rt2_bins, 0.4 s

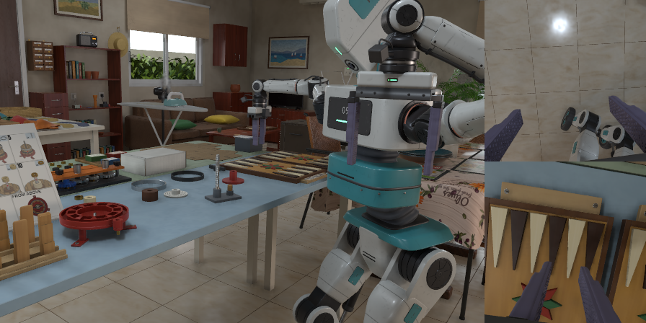R 57 -782 115, 0 0 -100, -87 -49 0, 41. L 360 420 271, 0 0 -100, 56 -83 0, 128. Base. Camera 924 1043 427, -39 -90 -20, -92 39 3

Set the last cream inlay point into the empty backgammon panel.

0 134 175 156 128 128 128 95 128 128 128 128 128 128 0 128 128 128
